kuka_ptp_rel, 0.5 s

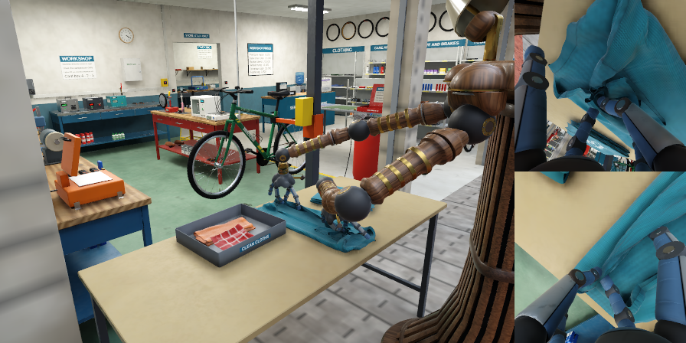R joints 12 74 -101 30 81 -71 -44, 904 -246 43, 4 -16 -99, 39 91 -13, 1, tips 0 -8 181, 116 0 177, 0 12 180, -116 0 177. L joints 45 63 -110 107 82 -61 -52, 511 -7 50, -20 -46 -86, 34 79 -50, 0, tips 0 6 179, 129 0 171, -1 -14 181, -116 0 177. Torso joints 423. Base. Camera 222 1490 789, 42 -86 -29, -90 -43 -3

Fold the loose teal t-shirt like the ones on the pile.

R: PTP_REL {A1 -3.05, A2 -0.73, A3 1.15, A4 -5.90, A5 1.08, A6 0.12, A7 -3.19}
R: GRIP(0.0)
L: PTP_REL {A1 0.16, A2 -0.20, A3 -0.30, A4 -0.03, A5 -0.62, A6 0.34, A7 -0.08}
L: GRIP(0.0)
